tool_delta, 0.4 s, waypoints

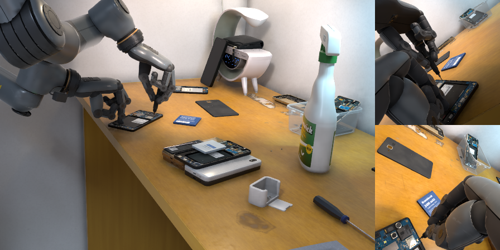R -64 315 1122, 0 100 2, 100 0 7, 0, tips 20 40 122, 24 54 124, 6 55 124, -14 43 56. L -142 361 1089, 43 88 22, -77 48 -41, 0, tips 23 -44 81, 23 -39 120, 6 -44 75, -13 -40 67. Base. Camera 377, 1 32 95, 100 -4 0

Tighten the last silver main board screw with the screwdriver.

R497497504499499584500t501521490i499488495m500487493r500500500 L498503507499499500500t500500499i500503498m500500501r500500500 B500500500
